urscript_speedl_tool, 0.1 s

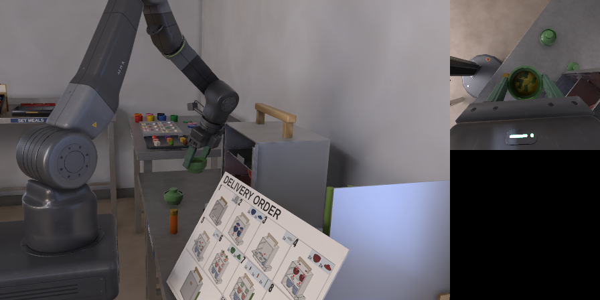R -84 332 1184, -36 91 23, 53 0 85, 71. Base. Camera 1306, 1 24 97, 100 -3 0

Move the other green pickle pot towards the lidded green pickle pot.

speedl(in_tool([0.002, 0.036, 0.232, 0.00, 0.00, 0.00]), a=5)
rq_move(113)
set_base([0.000, 0.000, 0.00])
